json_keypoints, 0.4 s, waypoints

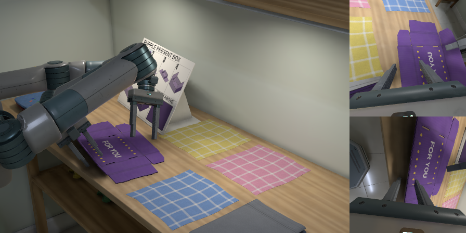R 442 -75 829, 44 -15 -88, 84 -28 47, 47. L 671 -86 836, -43 -33 -84, -89 30 34, 79. Base. Camera -564 -1524 1754, 64 65 -41, 71 -71 -3
{"right": {"points": [389.1, -57.3, 935.5, 414.1, -65.8, 813.8, 470.1, -84.5, 844.9]}, "left": {"points": [723.4, -46.2, 936.6, 627.3, -71.3, 853.1, 715.3, -100.9, 819.2]}, "base": [0.0, 0.0, 0.000]}

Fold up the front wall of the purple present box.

{"right": {"points": [389.2, -57.0, 936.2, 408.8, -63.7, 811.5, 475.6, -86.1, 848.6]}, "left": {"points": [722.9, -46.1, 936.8, 626.8, -71.1, 853.2, 714.8, -100.8, 819.3]}}
